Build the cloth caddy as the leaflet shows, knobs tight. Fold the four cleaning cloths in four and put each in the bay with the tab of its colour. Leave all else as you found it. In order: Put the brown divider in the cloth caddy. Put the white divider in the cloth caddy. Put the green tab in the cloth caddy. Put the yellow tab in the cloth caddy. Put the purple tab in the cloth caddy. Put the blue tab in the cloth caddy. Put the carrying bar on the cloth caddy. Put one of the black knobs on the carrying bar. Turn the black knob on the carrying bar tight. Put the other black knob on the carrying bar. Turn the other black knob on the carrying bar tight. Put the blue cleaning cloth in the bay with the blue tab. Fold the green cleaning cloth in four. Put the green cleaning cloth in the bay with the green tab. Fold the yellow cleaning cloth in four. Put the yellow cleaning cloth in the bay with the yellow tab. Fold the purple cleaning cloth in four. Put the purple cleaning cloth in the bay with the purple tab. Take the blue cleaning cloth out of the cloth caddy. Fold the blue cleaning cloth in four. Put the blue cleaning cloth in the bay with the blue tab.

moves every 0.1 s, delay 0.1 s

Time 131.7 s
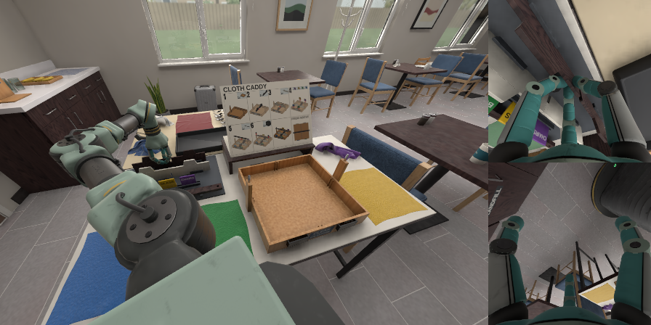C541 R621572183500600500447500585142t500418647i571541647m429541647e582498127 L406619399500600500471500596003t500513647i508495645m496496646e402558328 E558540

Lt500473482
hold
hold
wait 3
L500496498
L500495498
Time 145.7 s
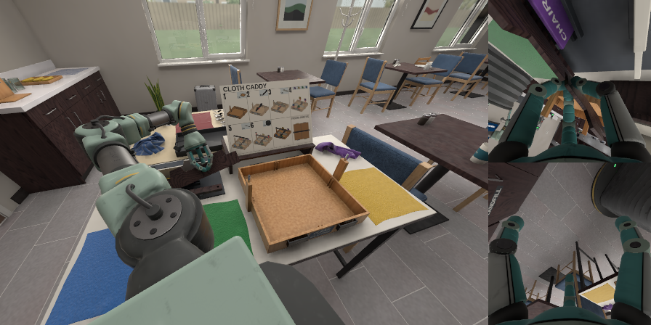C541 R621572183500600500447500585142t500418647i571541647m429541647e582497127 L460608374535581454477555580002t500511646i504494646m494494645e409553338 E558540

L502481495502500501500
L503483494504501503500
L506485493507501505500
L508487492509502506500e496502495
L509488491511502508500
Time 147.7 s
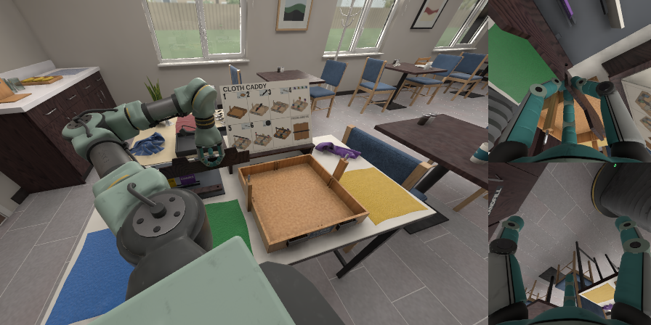C539 R618577185500600500447500585142t500418647i571541647m429541647e579502129 L469599368501600498474502597002t500511646i504494646m493494645e406554339 E558540

hold
hold
hold
L504498499
L508499500
L514499500500501500500e512504513
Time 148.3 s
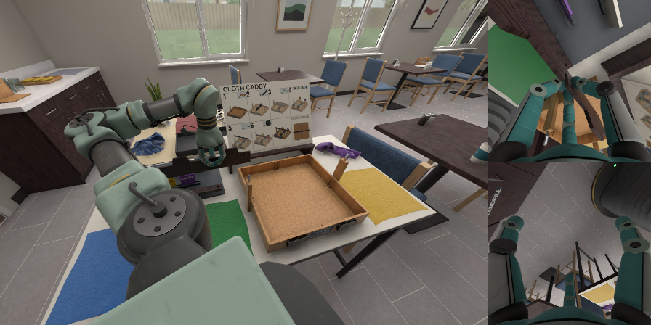C539 R618577185500600500447500585142t500418647i571541647m429541647e579502129 L470598367500600500475500597002t500511646i504494646m493494645e407553340 E558540

L519499501500502500500
L523499501501503500500
L527499501501504500500
L529499500500504500500
L530499500500504500500
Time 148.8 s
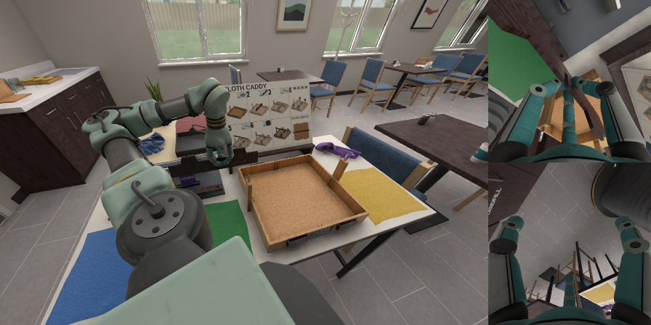C541 R621572183500600500447500585142t500418647i571541647m429541647e582498127 L481594366500600500478500598002t500511646i504494646m493494645e416550345 E558540

L530499501500504500500
L530499501
L531499501500504499500
L531499501
L531499501500504499500
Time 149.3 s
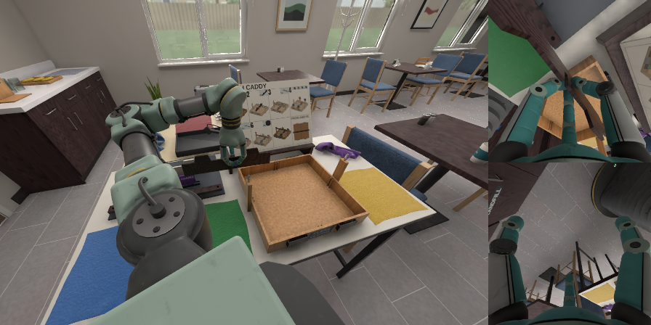C541 R621572183500600500447500585142t500418647i571541647m429541647e582498127 L492594367500600500483500598002t500511646i504494646m493494645e425549352 E558540

L530499501500504500500
L530499501500504500500
L530499501500504500500
L531500500501506500500
L531500499501509500500
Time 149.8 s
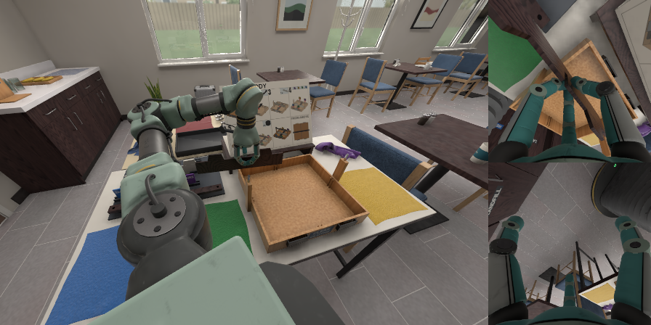C541 R621572183500600500447500585142t500418647i571541647m429541647e581498127 L503594368500600500487500599002t500511646i504494646m493494645e433549357 E558540

L531500498501512500500
L531500497500514500500
L531500496500515500500
L530500496500515500500
L530500496500515499500
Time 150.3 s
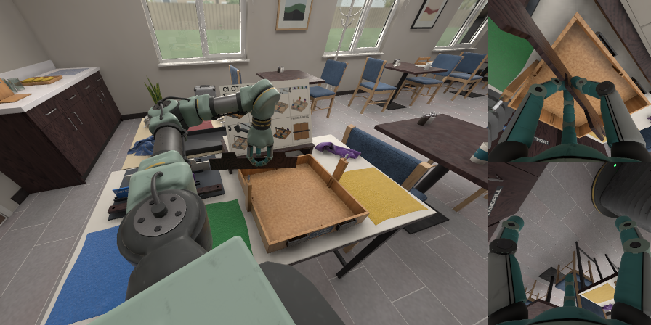C539 R618577184500600500447500585142t500418647i571541647m429541647e578502128 L514600369500600500505500600002t500511646i504494646m493494645e445554364 E558540

L530501497500515499500
L530501497500516499500
L530501497500516500500e531497506
L529501496500516500500
L527500495500515500500
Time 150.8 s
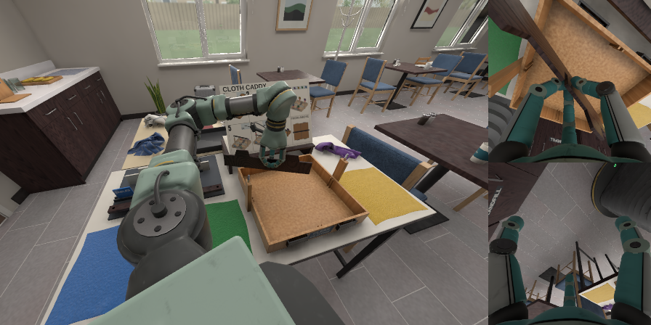C539 R618577184500600500447500585142t500418647i571541647m429541647e578502128 L524601368500600500524500597002t500511646i504494646m493494645e454554367 E558540

L523500494500515500500
L519500493501515500500
L515501492501516500500
L513501492500516500500
L512502491500516499500
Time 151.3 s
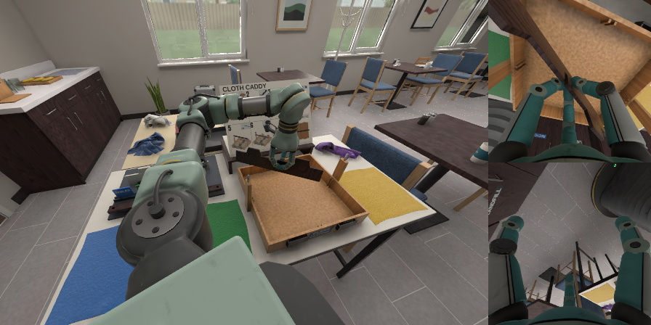C539 R618577184500600500447500585142t500418647i571541647m429541647e578502128 L532601366500600500543500591002t500511646i504494646m493494645e462553368 E558540

L512502491500516499500
L512502491500515500500
L512501491500515500500
L512501491500516500500
L512501491500516500500
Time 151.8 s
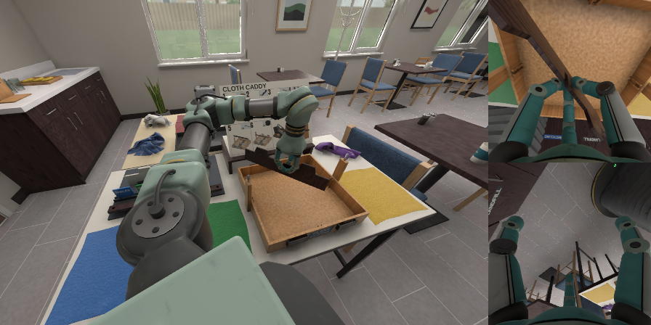C539 R618577184500600500447500585142t500418647i571541647m429541647e578502128 L538603363500600500562500579002t500511646i504494646m493494645e468553369 E558540

L511502491500516500500
L511502491500516500500
L511502491500516500500
L511502491500516500500
L510503490500516500500
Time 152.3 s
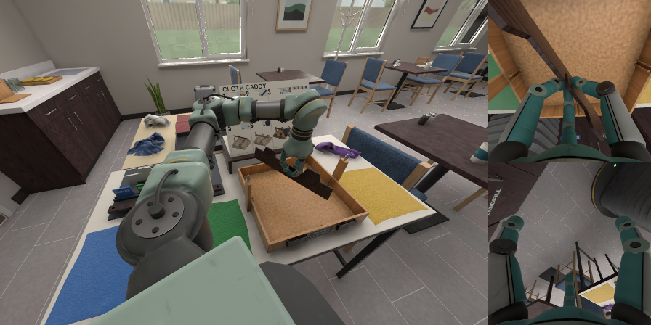C539 R618577184500600500447500585142t500418647i571541647m429541647e578502128 L542604360500600500577500564002t500511646i504494646m493494645e473553369 E558540

L508504490500515500500
L506505489500515500500
L505506489500515500500
L505506489500516499500
L505506490500516499500
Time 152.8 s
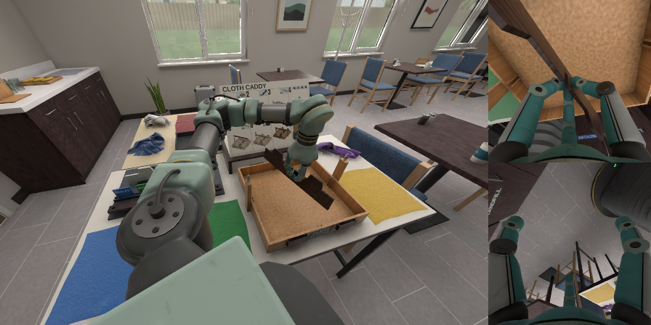C539 R618577184500600500447500585142t500418647i571541647m429541647e578502128 L545606356500600500588500547002t500511646i504494646m493494645e476554369 E558540

L505506490500515499500
L504505491500514500500
L504504492500511500500
L503503494500509500500
hold
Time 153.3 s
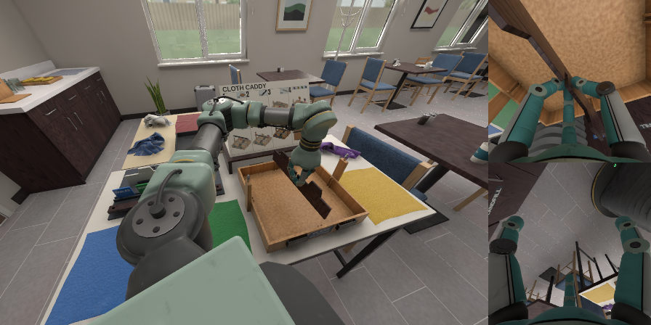C539 R618577184500600500447500585142t500418647i571541647m429541647e578502128 L547609353500600500595500531002t500511646i504494646m493494645e479554369 E558540

hold
hold
L499499499
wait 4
L498499500
hold
hold
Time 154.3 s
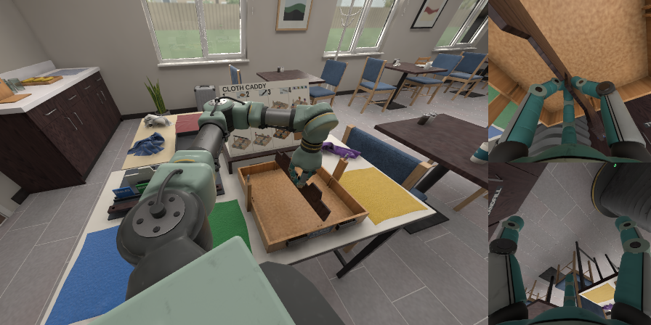C539 R618577184500600500447500585142t500418647i571541647m429541647e578502128 L547609352500600500596500529002t500511646i504494646m493494645e479555369 E558540

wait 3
L499500499501500499500
L499502499502501498500
L499504499502502497500
L499505499503502496500
L499505498503502496500
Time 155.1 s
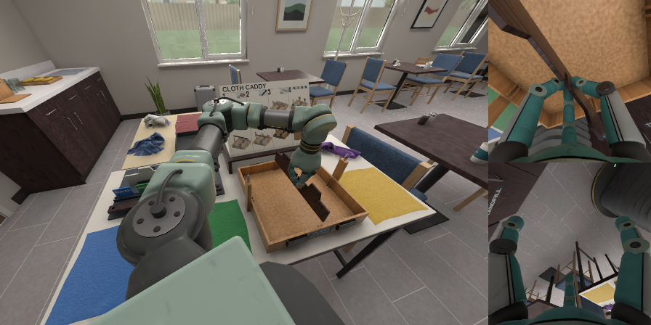C539 R618577184500600500447500585142t500418647i571541647m429541647e578502128 L547610352502600501596498528002t500511646i504494646m493494645e478555369 E558540

L499504498503502496500
hold
L499501499
hold
hold
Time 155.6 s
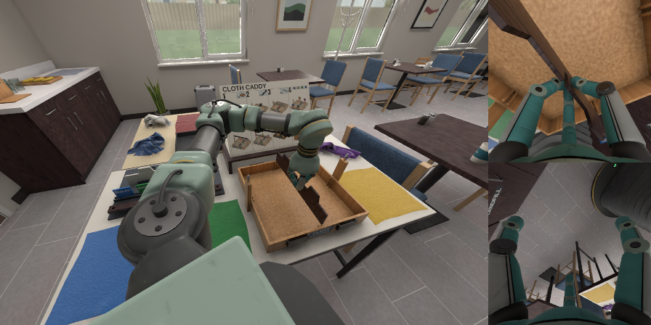C539 R618577184500600500447500585142t500418647i571541647m429541647e578502128 L547612352506600504596493526002t500511646i504494646m493494645e476557369 E558540

hold
L499499500
hold
L499500500
L500500500
L500501500
L500502499
L499503499
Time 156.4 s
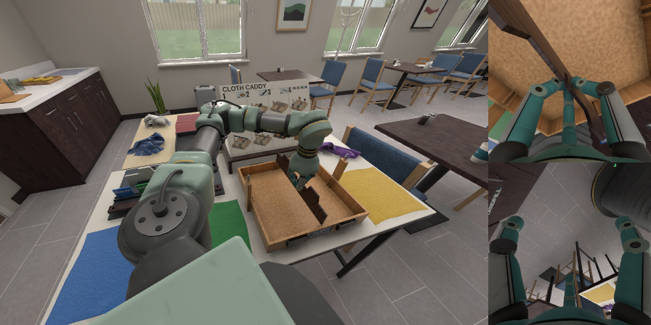C539 R618577184500600500447500585142t500418647i571541647m429541647e578502128 L548613352506600504596493526002t500511646i504494646m493494645e476557369 E558540

L499503499
L499503499
L499503500
L499504500
L499503500
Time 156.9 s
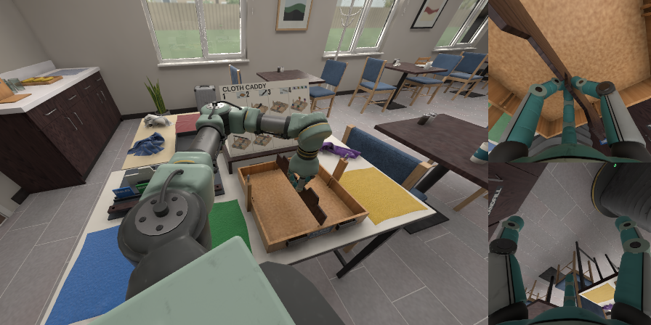C539 R618577184500600500447500585142t500418647i571541647m429541647e578502128 L548614352506600504596493526002t500511646i504494646m493494645e476558369 E558540

L499502499
L499501499
hold
hold
hold
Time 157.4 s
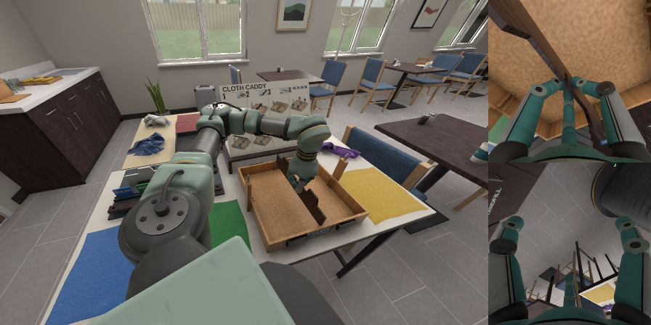C539 R618577184500600500447500585142t500418647i571541647m429541647e578502128 L548616352506600504596493526002t500511646i504494646m493494645e476558369 E558540

L499500500
L499501500
L499503500
L499505500
L499507499
L499509499
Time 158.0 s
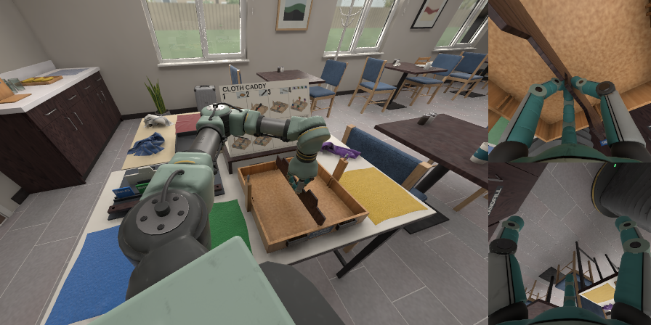C539 R618577184500600500447500585142t500418647i571541647m429541647e578502128 L548617352506600504596493526002t500511646i504494646m493494645e476559369 E558540

L499510499
L499510499
L499510500
L499510500
L499509500
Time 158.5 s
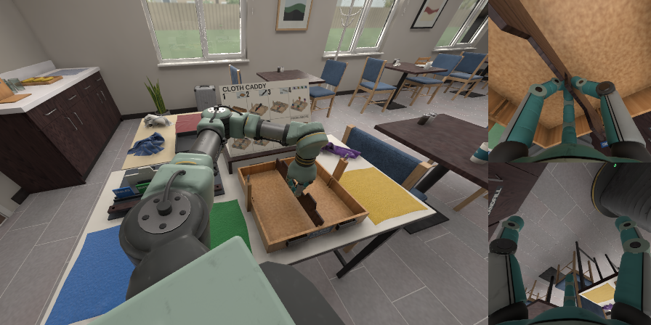C539 R618577184500600500447500585142t500418647i571541647m429541647e578502128 L548621352506600504596493526002t500511646i504494646m493494645e476561369 E558540

L499508499
L499506499
L499504499
hold
L499501500
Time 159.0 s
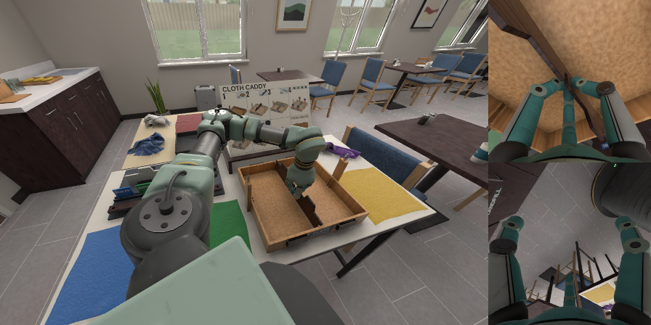C539 R618577184500600500447500585142t500418647i571541647m429541647e578502128 L548624352506600504596493526002t500511646i504494646m493494645e476563368 E558540

hold
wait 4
L499499499
L499500499
L499501499
L499502499
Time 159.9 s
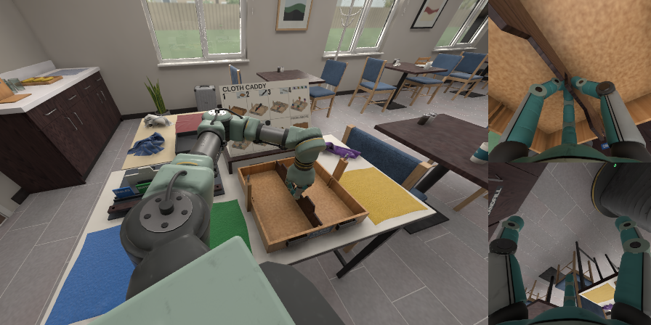C539 R618577184500600500447500585142t500418647i571541647m429541647e578502128 L548625352506600504596493526002t500511646i504494646m493494645e476563368 E558540

L499503500
L499503500
L499503500
hold
hold
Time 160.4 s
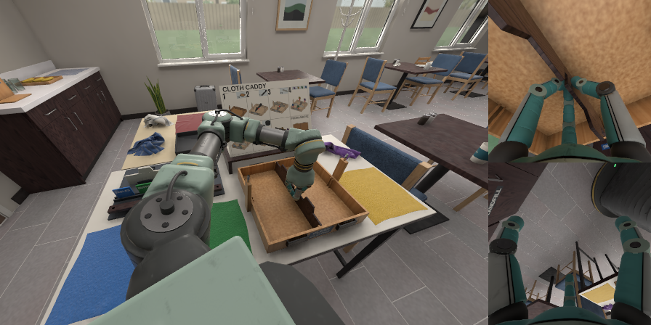C539 R618577184500600500447500585142t500418647i571541647m429541647e578502128 L548626352506600504596493526002t500511646i504494646m493494645e476564368 E558540

hold
L500501499t500475483i473519474m526517477
Lt500474482i471520472m528518475
L500502499t500473482m528518474
Lt500474482i471520471
L499503500
hold
L499504500
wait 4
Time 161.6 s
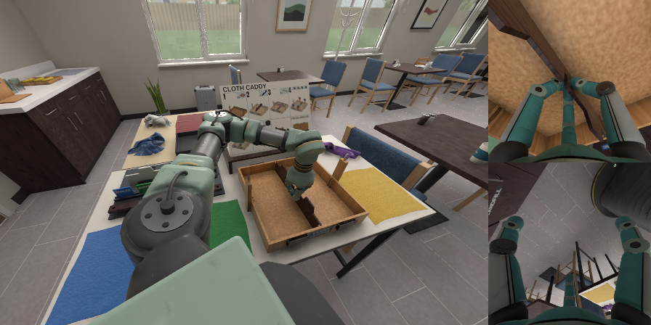C539 R618577185500600500447500585142t500418647i571541647m429541647e578502129 L548627353506600504596493526001t500509645i504494645m494494644e477564369 E558540

L499505499
hold
L499506499
L499507499
hold
hold
L499508500t500475483
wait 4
L499507499
L499506499
L499504499
L499503499
L499502499
L499500499
L499499499
L499497499
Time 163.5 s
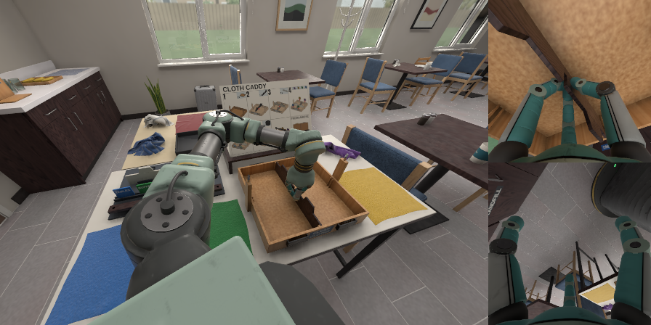C539 R618577185500600500447500585142t500418647i571541647m429541647e578502129 L548627353506600504596493526001t500509645i504493645m494493644e477564369 E558540

L499497499
L499496499
hold
hold
hold
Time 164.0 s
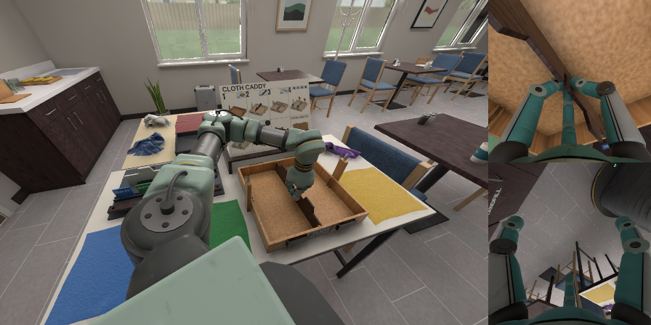C539 R618577184500600500447500585142t500418647i571541647m429541647e578502128 L548626352506600504596493526001t500509645i504494645m494494644e476564368 E558540

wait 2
L499497500
hold
L498496500
hold
L499497499
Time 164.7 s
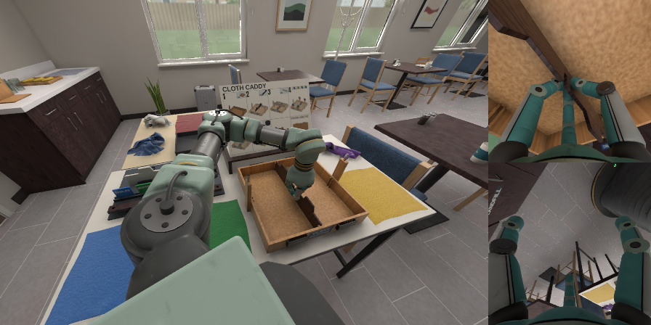C539 R618577184500600500447500585142t500418647i571541647m429541647e578502128 L548626352506600504596493526001t500509645i504494645m494494644e476563368 E558540

L499497499
hold
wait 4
L499500499
L498501499
L498503499
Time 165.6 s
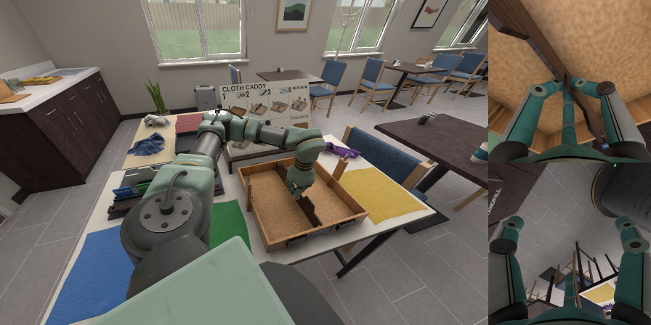C539 R618577184500600500447500585142t500418647i571541647m429541647e578502128 L548625352506600504596493526001t500509645i504494645m494494644e476563368 E558540

L498504499
L499504499
L499504499
L499504500
L498504500
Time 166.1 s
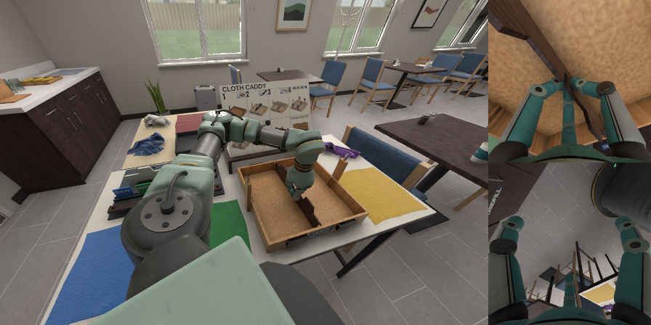C539 R618577184500600500447500585142t500418647i571541647m429541647e578502128 L548627352506600504596493526001t500509645i504494645m494494644e476564368 E558540

L498505500
L498506500
hold
hold
L498506500
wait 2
L498504500
L498502500t500480488i477516480m522515482
L498500500t500493496i491506494m508506495
L498498500t500501500i501500500m499500500
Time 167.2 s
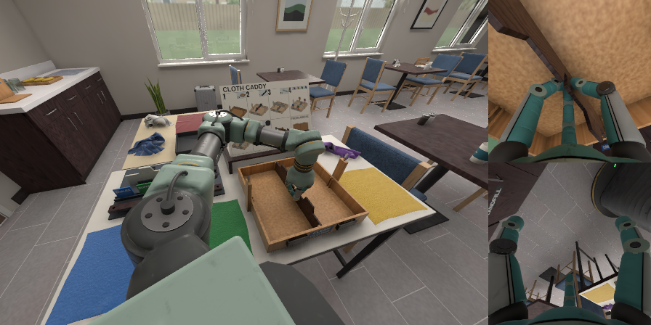C539 R618577185500600500447500585142t500418647i571541647m429541647e578502129 L548627353506600504596493526001t500509645i504494645m494494644e477564369 E558540

Lt500502500i502499500m498499500
Lt500502500i502499500m498498500
L499498500t500503500i503498500m497498500
Lt500509500i510496500m493497501
Li511497500m492498501
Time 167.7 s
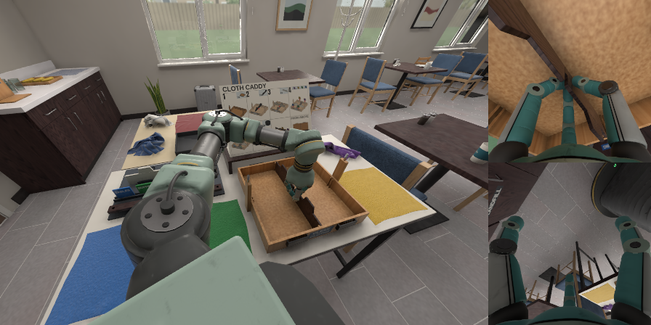C539 R618577184500600500447500585142t500418647i571541647m429541647e578502128 L548627352506600504596493526010t500514646i508491646m490491645e476564368 E558540

Lt500505501i509498501
Li505500501m496499501
hold
L499498499
L499495499
L499491499t500501500m498500500
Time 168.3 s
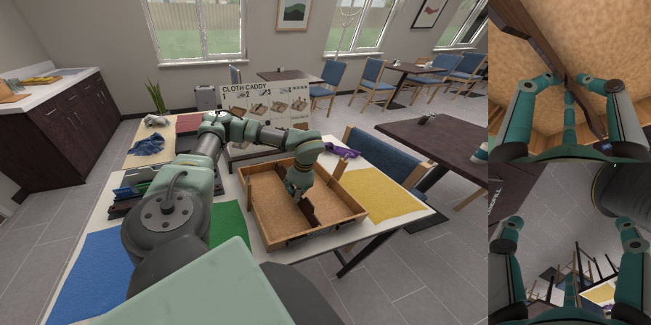C539 R618577184500600500447500585142t500418647i571541647m429541647e578502128 L548626352506600504596493526025t500521647i518490647m483489646e476564368 E558540

L499486500
L499481500i501499500m498499500
L498477501t500501500
L498474501t500501500i502499500
L497473503500499500500
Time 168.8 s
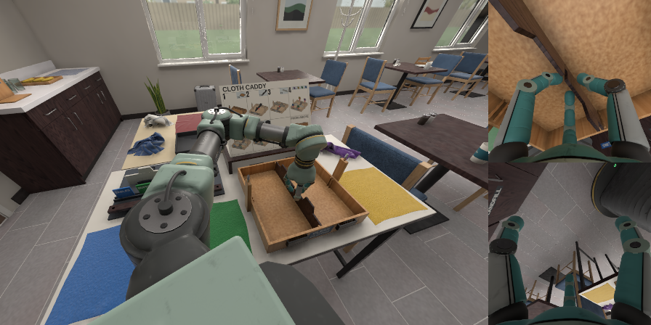C539 R618577184500600500447500585142t500418647i571541647m429541647e578502128 L548621353506600504596493526028t500522647i519489647m481489646e476561369 E558540

L495473504499497500500
L491474508499491501500
L487475512498485502500
L483477516498480502500
L481478518497478502500
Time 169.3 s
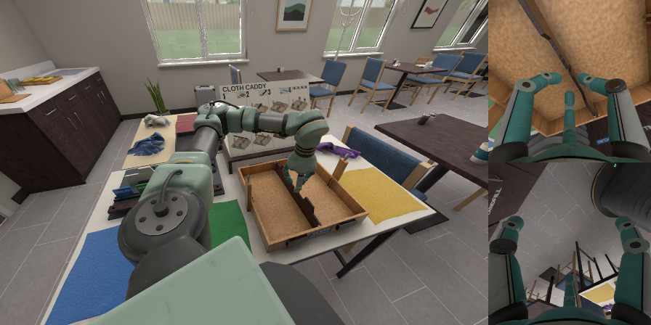C539 R618577184500600500447500585142t500418647i571541647m429541647e578502128 L545611355505600503594494535030t500523647i520489647m480489646e473556369 E558540

L480479519497477502500
L479480519497476503500
L478481517498476503500
L476484515498476502500
L474488513499476501500
